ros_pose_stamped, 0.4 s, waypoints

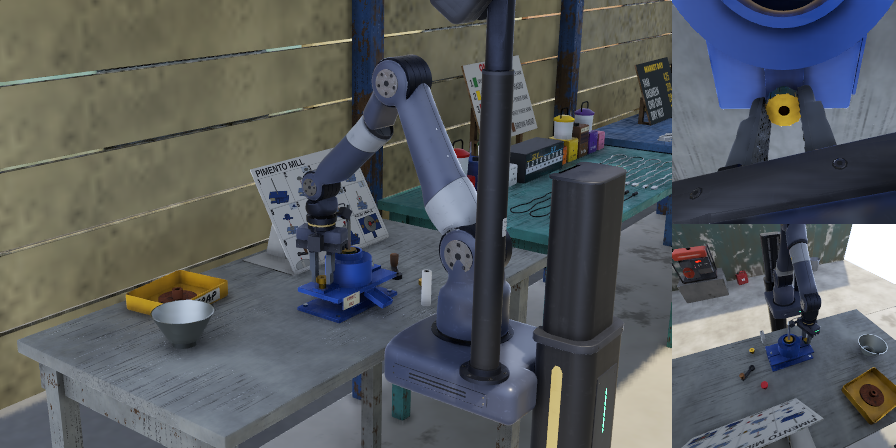R 476 -19 93, 0 -1 -100, -96 -29 0, 25. Base. Camera -799 1441 817, 62 -73 -29, -77 -64 -1
pose: {position: {x: 0.4758, y: -0.0193, z: 0.0932}, orientation: {x: 0.805, y: -0.594, z: 0.003, w: 0.002}}
gripper: {position: 0.0255}
base: {forward: 0.0000, left: 0.0000, turn_left: 0.000}

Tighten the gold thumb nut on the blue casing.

pose: {position: {x: 0.4757, y: -0.0183, z: 0.0929}, orientation: {x: 0.451, y: -0.893, z: 0.002, w: 0.004}}
gripper: {position: 0.0000}
base: {forward: 0.0001, left: 0.0002, turn_left: 0.000}
